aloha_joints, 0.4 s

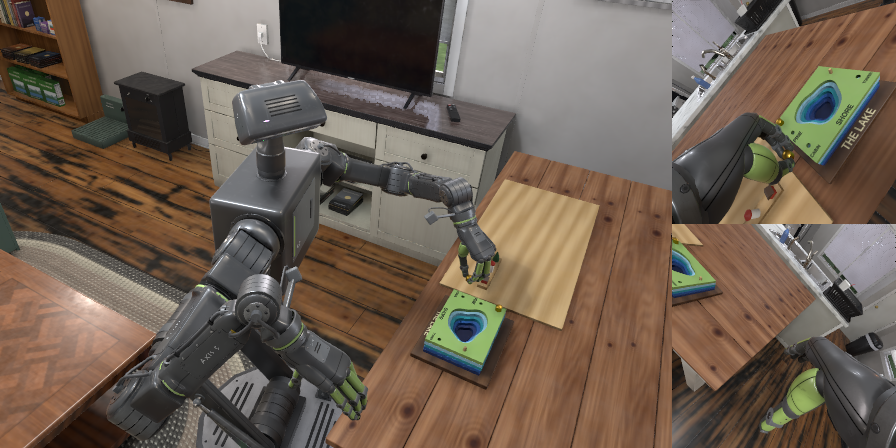R joints -33 68 80 133 90 -101 22, 302 -420 1085, -1 -1 -100, 100 0 -1, 96, tips 15 -12 123, 21 106 124, 4 106 125, -13 107 122, -28 104 102. L joints 57 40 -48 108 59 -79 15, 530 127 945, 0 0 -100, -79 61 0, 6, tips 15 -36 124, 24 -58 126, 6 -57 125, -10 -41 57, -22 -41 52. Torso joints 399. Base. Camera 447 -946 1829, -20 79 -58, 96 27 2
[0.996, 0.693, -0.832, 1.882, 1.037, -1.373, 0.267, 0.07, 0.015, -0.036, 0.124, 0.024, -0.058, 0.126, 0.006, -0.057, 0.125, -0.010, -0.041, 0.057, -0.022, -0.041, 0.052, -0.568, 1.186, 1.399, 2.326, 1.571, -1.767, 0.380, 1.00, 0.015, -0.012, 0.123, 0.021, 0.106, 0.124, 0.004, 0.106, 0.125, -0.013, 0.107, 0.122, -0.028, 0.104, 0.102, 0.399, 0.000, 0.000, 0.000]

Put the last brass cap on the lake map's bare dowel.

[1.073, 0.364, -0.969, 1.792, 0.768, -1.489, 0.570, 0.00, 0.016, -0.047, 0.121, 0.022, -0.051, 0.123, 0.006, -0.051, 0.122, -0.010, -0.043, 0.056, -0.021, -0.041, 0.052, -0.567, 1.184, 1.401, 2.327, 1.573, -1.768, 0.379, 1.00, 0.015, -0.012, 0.123, 0.021, 0.106, 0.124, 0.004, 0.106, 0.125, -0.013, 0.107, 0.122, -0.028, 0.104, 0.102, 0.399, 0.000, 0.000, 0.000]
